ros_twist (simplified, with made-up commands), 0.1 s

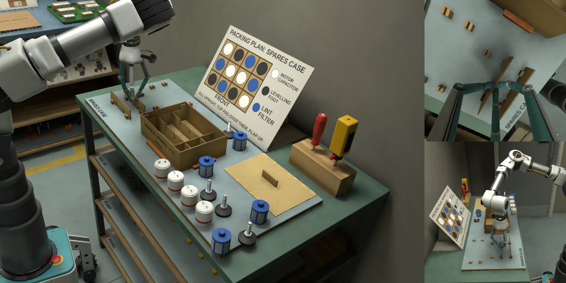R 456 129 51, 0 0 -100, -99 -16 0, 0, tips 0 -7 199, 4 3 198, -4 3 199. Base. Camera 111 -1102 764, 39 72 -57, 90 -44 7

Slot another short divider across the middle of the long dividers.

twist: {linear: {x: -0.001, y: -0.001, z: 0.070}, angular: {x: 0.00, y: 0.00, z: 0.00}}
gripper: {position: 0.015}
thumb: {thumb_x: 0.000, thumb_y: 0.000, thumb_z: 0.000}
index: {index_x: 0.000, index_y: 0.000, index_z: 0.000}
middle: {middle_x: 0.000, middle_y: 0.000, middle_z: 0.000}
cmd_vel: {linear: {x: 0.000, y: 0.000}, angular: {z: 0.00}}
